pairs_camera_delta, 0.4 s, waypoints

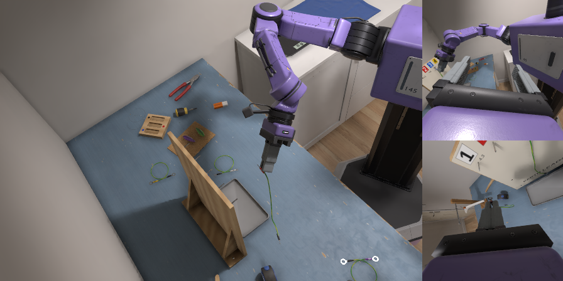R 148 70 963, -23 95 20, -24 -25 94, 4. L 573 -21 824, -54 -59 60, 82 -22 52, 94. Camera 2007, -17 -55 -82

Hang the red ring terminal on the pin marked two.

R: position x=-67 y=+32 z=+21 rotation rx=+5.5 ry=-13.3 rz=+6.9 grip=-4 | L: position x=+0 y=+0 z=+0
